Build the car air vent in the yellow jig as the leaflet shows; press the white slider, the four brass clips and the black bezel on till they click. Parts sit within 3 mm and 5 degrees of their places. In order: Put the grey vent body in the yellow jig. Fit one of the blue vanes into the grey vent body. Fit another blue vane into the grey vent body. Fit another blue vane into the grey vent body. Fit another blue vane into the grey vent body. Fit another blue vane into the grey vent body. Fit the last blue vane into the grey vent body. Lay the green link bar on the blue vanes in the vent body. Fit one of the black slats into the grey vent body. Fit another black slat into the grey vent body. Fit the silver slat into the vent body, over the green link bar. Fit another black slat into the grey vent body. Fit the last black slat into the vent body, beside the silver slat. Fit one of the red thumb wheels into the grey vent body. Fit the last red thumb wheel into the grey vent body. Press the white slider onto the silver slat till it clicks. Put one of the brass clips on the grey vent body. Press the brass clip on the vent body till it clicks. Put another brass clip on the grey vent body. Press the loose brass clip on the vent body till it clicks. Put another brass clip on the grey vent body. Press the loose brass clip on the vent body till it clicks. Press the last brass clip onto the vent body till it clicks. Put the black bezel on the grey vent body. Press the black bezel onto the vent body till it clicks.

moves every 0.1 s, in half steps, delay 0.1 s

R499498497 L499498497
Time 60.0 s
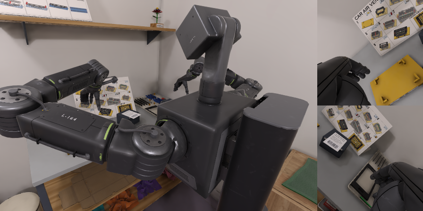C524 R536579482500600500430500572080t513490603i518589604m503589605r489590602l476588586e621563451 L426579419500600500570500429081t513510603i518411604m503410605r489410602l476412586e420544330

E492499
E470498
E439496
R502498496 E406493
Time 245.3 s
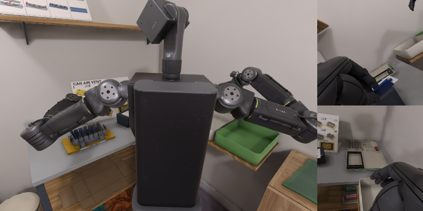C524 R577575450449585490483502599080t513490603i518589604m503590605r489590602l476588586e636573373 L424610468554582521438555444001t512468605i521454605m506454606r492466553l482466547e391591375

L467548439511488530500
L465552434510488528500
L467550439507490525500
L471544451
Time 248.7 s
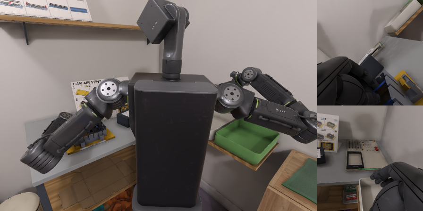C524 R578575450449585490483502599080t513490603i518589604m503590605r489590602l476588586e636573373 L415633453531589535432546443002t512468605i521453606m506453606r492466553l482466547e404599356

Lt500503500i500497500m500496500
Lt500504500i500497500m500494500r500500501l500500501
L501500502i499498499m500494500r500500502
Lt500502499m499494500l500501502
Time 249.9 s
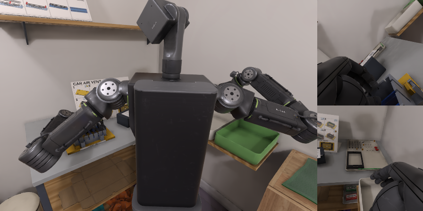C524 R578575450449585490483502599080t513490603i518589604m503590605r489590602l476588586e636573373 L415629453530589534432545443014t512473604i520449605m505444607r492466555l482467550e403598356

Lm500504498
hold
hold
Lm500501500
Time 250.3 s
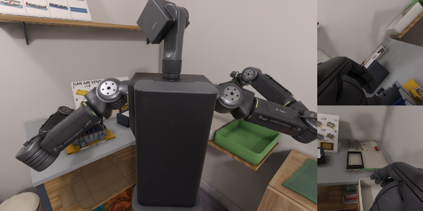C524 R578575450449585490483502599080t513490603i518589604m503590605r489590602l476588586e636573373 L415625453530589534432546443012t512473604i520449605m505448605r492466555l482467550e402596355

hold
L500496497t500501500i500499500m500499500
L503478495m500499500
L508458491
L510442490494488499500
L511436491490476500500e503480472
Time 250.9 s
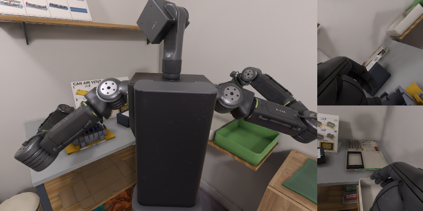C524 R578575450449585490483502599080t513490603i518589604m503590605r489590602l476588586e636573373 L416621452530589534432545442014t512474604i520448605m505447605r492466555l482467550e402595354

L511440494487468500500e510490474
L509446495487468500500e513502482
L505464496492478499500e512506490
Le507506497
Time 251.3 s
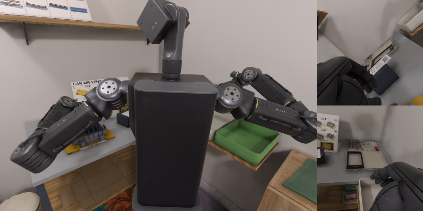C524 R578575450449585490483502599080t513490603i518589604m503590605r489590602l476588586e636573373 L417610451524592532444540427014t512474604i520448605m505447605r492466555l482467550e403593350

L502494499
hold
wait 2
R500496500 L500496500
R500488500e500488500 L499488498e500488500
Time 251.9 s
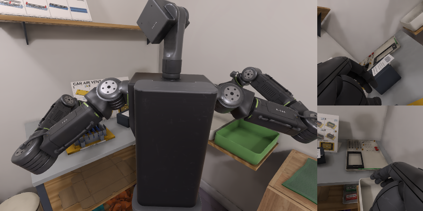C524 R578575450449585490483502599080t513490603i518589604m503590605r489590602l476588586e636573373 L418609451524592532445540426014t512474604i520448605m505447605r492466555l482467550e404593350

R500474500e500474500 L499474498e500474500
R500458500e500460500 L500460500e500458500
R500444497e501448502 L500446500e498448501
R500436497e501442504 L500436500e497444503
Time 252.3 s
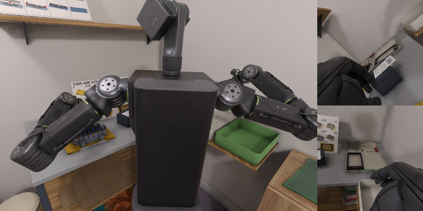C524 R578572450449585490483502599080t513490603i518589604m503590605r489590602l476588586e636570373 L417606451524592532445540426014t512474604i520448605m505447605r492466555l482467550e404590350

R499438498e503444503 L499438498e498444501
R500444500e501446502 L500442500e500446500
R500444500e501446502 L500444500e500446500
R500444500e500446500 L502444499e500446500
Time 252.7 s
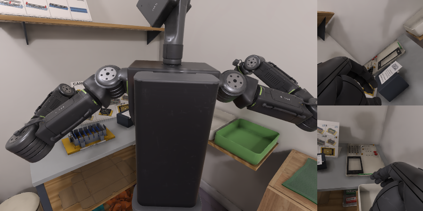C524 R578561450449585490483502599080t513490603i518589604m503590605r489590602l476588586e636560374 L417595451524592532445540426014t512474604i520448605m505447605r492466555l482467550e403580350

R500444500e500446500 L502444499e500446500
R499446498e499446498 L500446497e500446500
R500450497e499448498 L499448498e500446500
R500450497e499448498 L500450500e500448500
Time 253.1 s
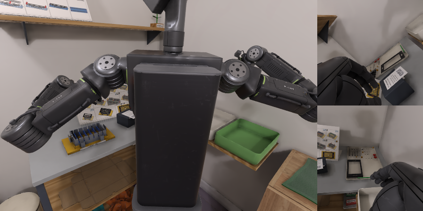C524 R578552450449585490483502599080t513490603i518589604m503590605r489590602l476588586e636551374 L417586451524592532445540427014t512474604i520448605m505447605r492466555l482467550e403571350

R500448500e500448500 L500448500e500448500
R500446500e500446500 L500446500e500448500
R500448500e500448500 L500448500e500448500
R500458500e498452494 L500458500e502450499
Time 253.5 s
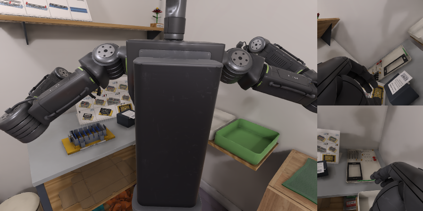C524 R578543450449585490483502599080t513490603i518589604m503590605r489590602l476588586e636542374 L417577451524592532445540426014t512474604i520448605m505447605r492466555l482467550e403562350

R500472500e498464494 L500472500e503462497
hold
hold
hold
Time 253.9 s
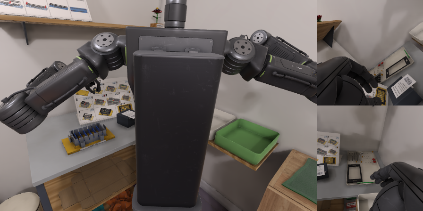C524 R578538450449585490483502599080t513490603i518589604m503590605r489590602l476588586e636535373 L417572451524592532445540426014t512474604i520448605m505447605r492466555l482467550e404555350

hold
B502498497
B507493487
B514485472
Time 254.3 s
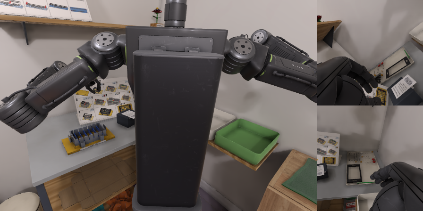C524 R579537450449585491485502599080t513490603i518589604m503590605r489590602l476588586e637535372 L419572453524592532444540428014t512474604i520448605m505447605r492466555l482467550e405555353

B521477456
R512504508 L511498506 B526470444
B530465436
B532462432
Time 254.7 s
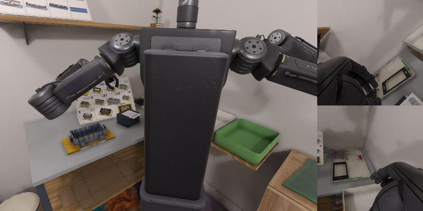C524 R600537449448585497498502600080t513490603i518589604m503590605r489590602l476588586e645535365 L442572473528592528435540436014t512474604i520448605m505447605r492466555l482467550e412555372

B532462431
B530464435
B526469443
B521476455
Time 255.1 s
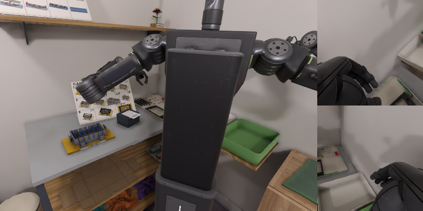C524 R632538442448585508518502598080t513490603i518589604m503590605r489590602l476588586e658535351 L482572498533592522423540450014t512474604i520448605m505447605r492466555l482467550e431555404

B515483469
B508492484
hold
hold
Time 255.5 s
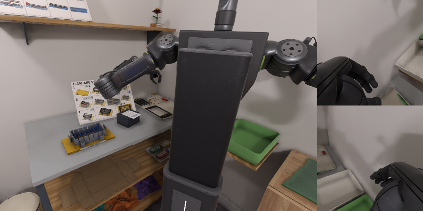C524 R644538437449585512526502597080t513490603i518589604m503590605r489590602l476588586e663535343 L498571505535592519419540456014t512474604i520448605m505447605r492466555l482467550e443555419

hold
hold
hold
hold
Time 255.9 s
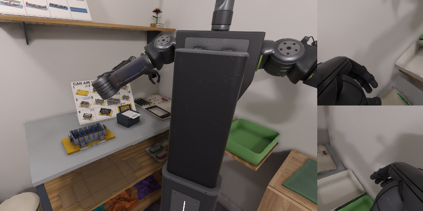C524 R642537437449585512526502597080t513490603i518589604m503590605r489590602l476588586e663535343 L497572504535592519419540456014t512474604i520448605m505447605r492466555l482467550e443555419

hold
hold
L507516508496490498500
L519534516492478498500
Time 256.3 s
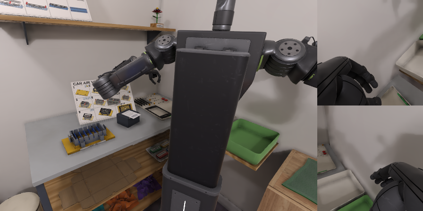C524 R643537437449585512526502597080t513490603i518589604m503590605r489590602l476588586e663535343 L498572505535592519420540456014t512474604i520448605m505447605r492466555l482467550e443555419

L532552525486468497500
L538562528484462496500
L540566531484460496500
L540568531484458496500
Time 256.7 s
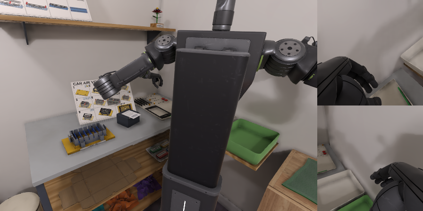C524 R643537437449585512526502597080t513490603i518589604m503590605r489590602l476588586e663535343 L503581509533593518430537439014t512474604i520448605m505447605r492466555l482467550e443556420

L540568531484458496500
L539570533484456496500
L539568533484456496500
L541568534484456496500
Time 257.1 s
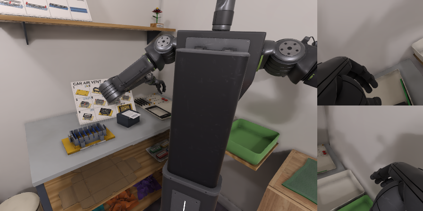C524 R643537437449585512526502597080t513490603i518589604m503590605r489590602l476588586e663535343 L509593514531594516448531420014t512474604i520448605m505447605r492466555l482467550e447562424

L544566533484456496500
L544564533484456496500
L546560534482456496500
L546556534482456496500
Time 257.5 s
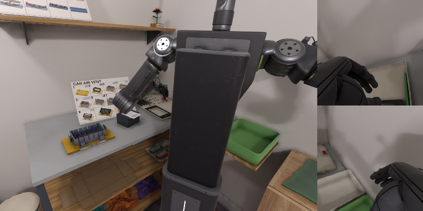C524 R643537437449585512526502597080t513490603i518589604m503590605r489590602l476588586e663535343 L516604520529595514470523407014t512474604i520448605m505447605r492466555l482467550e460576426

L547554535482458496500
L548550533482458496500
L550546534482458496500
L550542534481458497500e591528537
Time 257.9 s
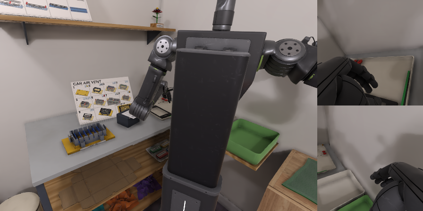C524 R643537437449585512526502597080t513490603i518589604m503590605r489590602l476588586e663535343 L524613526529595511495513401014t512474604i520448605m505447605r492466555l482467550e479587429

L552538535481458497500e573518546
L552536535482458496500e562510551
L552532535482458496500e560506555
L553530533480458495500e558502558
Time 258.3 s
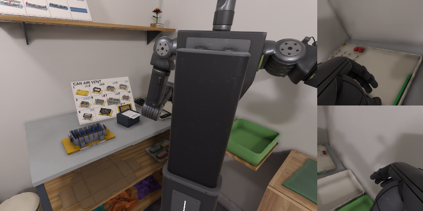C524 R643538437449585512526502597080t513490603i518589604m503590605r489590602l476588586e663535343 L533620532529595507519502402014t512474604i520448605m505447605r492466555l482467550e493591436

L555526534480458495500e559498561
L555524534482458496500e557492564
L554524536482460496500e556488566
L552524535482460496500e556484566
